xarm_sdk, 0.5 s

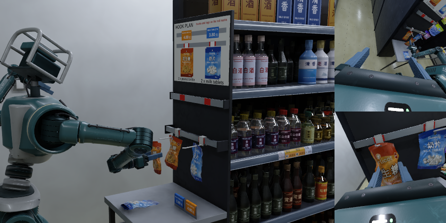R 539 -91 213, 99 -6 11, -6 -100 0, 43. L 184 466 484, 76 -43 -49, -32 -90 29, 110. Base. Camera -232 -1504 649, 50 85 -15, 86 -50 0
right.set_servo_cartesian([538.5, -90.6, 212.5, -0.8, -83.6, 177.5])
right.set_gripper_position(331)
left.set_servo_cartesian([183.9, 466.2, 484.3, 149.3, -55.5, 6.6])
left.set_gripper_position(850)
base.move(0.0, 0.0, 0.0)

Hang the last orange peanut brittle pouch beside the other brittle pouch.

right.set_servo_cartesian([550.1, -91.2, 218.6, -0.2, -81.4, 176.8])
right.set_gripper_position(329)
left.set_servo_cartesian([183.9, 466.2, 484.5, 149.3, -55.5, 6.6])
base.move(-0.1, -0.1, 0.0)
